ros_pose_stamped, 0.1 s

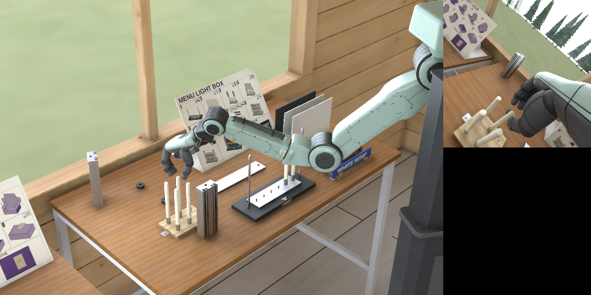R 386 676 194, 4 4 -100, 70 72 6, 27, tips 20 33 148, 31 80 150, 8 80 149, -13 48 80. Base. Camera -1341 904 1344, 84 -18 -52, -21 -98 -1
pose: {position: {x: 0.3863, y: 0.6762, z: 0.1936}, orientation: {x: 0.376, y: 0.926, z: 0.027, w: 0.010}}
gripper: {position: 0.0274}
thumb: {thumb_x: 0.0196, thumb_y: 0.0331, thumb_z: 0.1483}
index: {index_x: 0.0309, index_y: 0.0795, index_z: 0.1497}
middle: {middle_x: 0.0084, middle_y: 0.0797, middle_z: 0.1494}
ring: {ring_x: -0.0133, ring_y: 0.0481, ring_z: 0.0800}
base: {forward: 0.0000, left: 0.0000, turn_left: 0.000}

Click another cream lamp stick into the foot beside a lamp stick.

pose: {position: {x: 0.3864, y: 0.6762, z: 0.1757}, orientation: {x: 0.376, y: 0.926, z: 0.028, w: 0.015}}
gripper: {position: 0.0216}
thumb: {thumb_x: 0.0196, thumb_y: 0.0360, thumb_z: 0.1483}
index: {index_x: 0.0309, index_y: 0.0756, index_z: 0.1497}
middle: {middle_x: 0.0084, middle_y: 0.0758, middle_z: 0.1494}
ring: {ring_x: -0.0133, ring_y: 0.0481, ring_z: 0.0801}
